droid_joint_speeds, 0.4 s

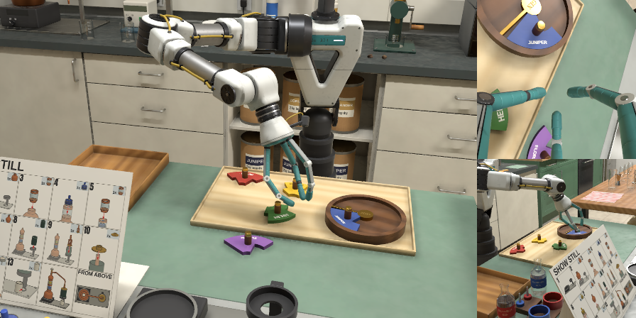R joints 112 51 -111 102 -85 47 -120, 632 -92 871, 36 38 -85, 93 -25 28, 36, tips 0 -24 199, 21 12 199, -21 12 200. Torso joints 249. Camera 1766 -174 1516, -90 -5 -43, -6 100 1

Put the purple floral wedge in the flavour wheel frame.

[0.04, 0.21, -0.05, 0.19, -0.79, 0.03, 1.28, 0.80, 0.000, 0.000, 0.000, 0.000, 0.000, 0.000, 0.000, 0.000, 0.000, 0.000]
